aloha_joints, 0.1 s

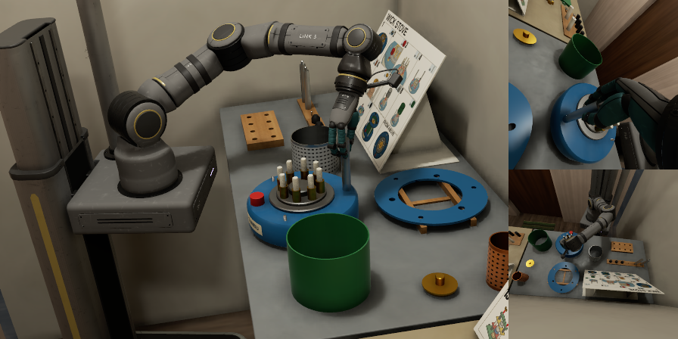R joints -43 66 -83 71 28 93 91, 507 -72 148, 0 0 -100, -50 -87 0, 10, tips 12 27 104, 20 51 105, 4 49 105. Torso joints 486. Base. Camera 541 -1245 734, -17 87 -46, 99 13 -10
[-0.748, 1.145, -1.451, 1.238, 0.489, 1.628, 1.591, 0.13, 0.012, 0.027, 0.104, 0.020, 0.051, 0.105, 0.004, 0.049, 0.105, 0.486, 0.000, 0.000, 0.000]

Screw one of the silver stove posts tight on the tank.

[-0.895, 1.090, -1.485, 1.442, 0.462, 1.375, 1.330, 0.14, 0.012, 0.026, 0.104, 0.020, 0.052, 0.105, 0.004, 0.050, 0.105, 0.487, 0.000, 0.000, 0.000]
